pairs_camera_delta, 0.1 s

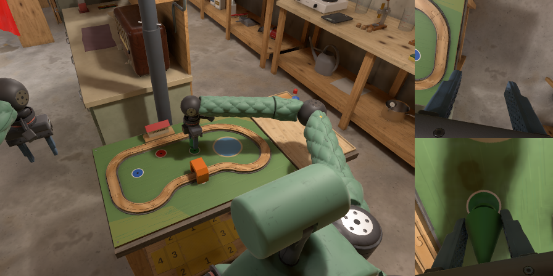R -62 21 1305, 2 73 68, 41 61 -67, 41. L -490 48 845, 2 73 68, -91 30 -30, 54. Base. Camera 965, -2 -73 -68

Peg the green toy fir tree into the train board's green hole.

R: position x=+0 y=+3 z=+1 grip=-13 | L: position x=+0 y=+0 z=+0 | base forward=+0 left=+0 turn_left=+0.0
